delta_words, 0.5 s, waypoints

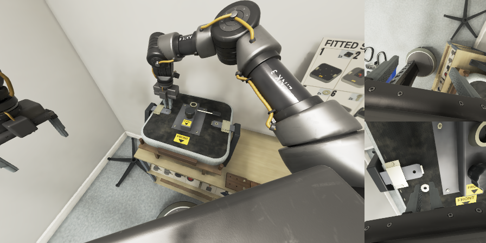R -74 437 476, 0 100 -1, 94 0 -33, 17. L -388 301 159, -9 99 -14, 33 16 93, 110. Base. Head -15 50. Camera 753, 0 77 64, 100 0 0

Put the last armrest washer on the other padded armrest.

R left 17 down 30 away 31 tipaway 0 close 17 L right 0 B500500500
